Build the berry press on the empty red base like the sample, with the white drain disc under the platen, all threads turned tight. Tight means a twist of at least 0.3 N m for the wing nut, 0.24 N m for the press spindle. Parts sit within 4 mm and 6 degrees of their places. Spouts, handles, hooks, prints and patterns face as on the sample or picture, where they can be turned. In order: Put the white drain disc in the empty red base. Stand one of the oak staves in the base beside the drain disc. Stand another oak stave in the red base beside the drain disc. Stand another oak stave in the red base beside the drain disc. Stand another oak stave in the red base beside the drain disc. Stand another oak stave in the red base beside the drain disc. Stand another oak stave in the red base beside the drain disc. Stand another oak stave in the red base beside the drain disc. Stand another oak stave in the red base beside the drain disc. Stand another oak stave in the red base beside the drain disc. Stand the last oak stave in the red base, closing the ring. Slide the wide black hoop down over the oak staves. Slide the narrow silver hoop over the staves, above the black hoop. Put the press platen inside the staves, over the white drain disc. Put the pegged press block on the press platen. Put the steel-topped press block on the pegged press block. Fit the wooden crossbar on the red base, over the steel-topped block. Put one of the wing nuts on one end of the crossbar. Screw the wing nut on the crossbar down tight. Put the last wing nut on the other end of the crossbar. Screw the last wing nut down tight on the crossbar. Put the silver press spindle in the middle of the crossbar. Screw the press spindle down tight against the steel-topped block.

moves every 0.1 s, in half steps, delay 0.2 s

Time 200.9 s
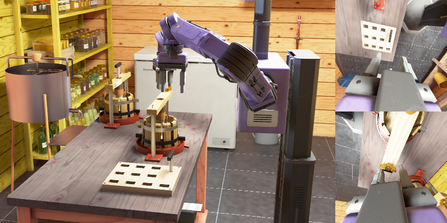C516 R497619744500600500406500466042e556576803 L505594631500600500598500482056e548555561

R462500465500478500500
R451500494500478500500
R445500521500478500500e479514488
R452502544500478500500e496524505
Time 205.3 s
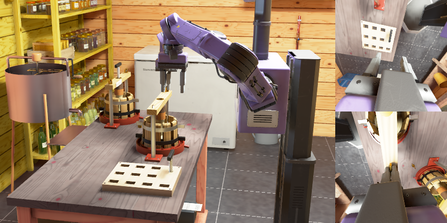C516 R499619743500600500400500508008e557574803 L505594631500600500598500482056e548555561

hold
hold
hold
hold
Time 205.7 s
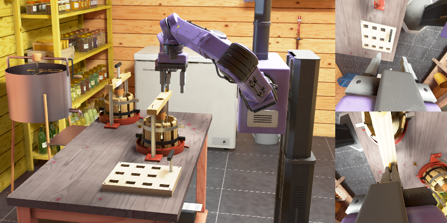C516 R499619743499600500402499518008e558573803 L505594631500600500598500482056e549555561

R498482503500500500523
R490464513500496500500
R467444535500484500500
R442442564500470500500
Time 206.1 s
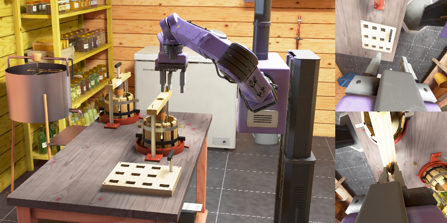C516 R498617744499600500402499518031e558572803 L505594631500600500598500482056e549555561

R415456591500458500500
R399478609500450500500e473518492
R394512615500446500500e465530490
R398544613502448501500e457544489
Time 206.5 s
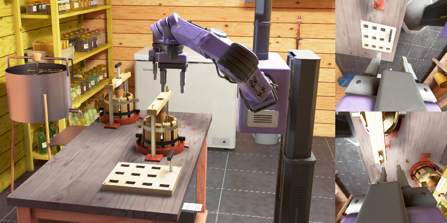C516 R489609754500600499400500502031e557571802 L505594631500600500598500482056e549555561

R413586597502454501500
R430618579502464501500
R446642559502472501500
R460656545502480501500
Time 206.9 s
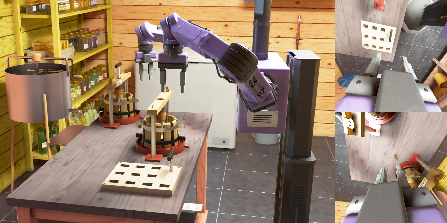C516 R473617771500600499403500474031e551577800 L505594631500600500598500482056e549556561

R474662530503486502500e489568501
R481666521502490501500
R489658511
R492644507500496503500
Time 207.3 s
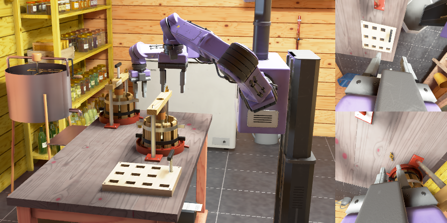C516 R467641778501600500407501463031e548586800 L505594631500600500598500482056e549556561

R498616503
R499588502
R502552501e497524498
hold
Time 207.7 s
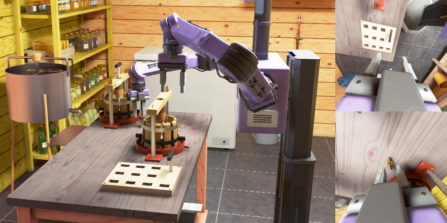C516 R465664780500600500408500461031e546595799 L505594631500600500598500482056e549556561

hold
hold
hold
hold
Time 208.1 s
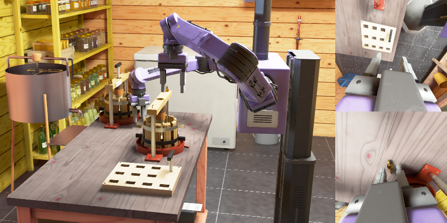C516 R465668780500600500408500461031e546598799 L505594631500600500598500482056e549556561

hold
R503510500
R504520498500498500500
R506528499
R506528499
R504520501
hold
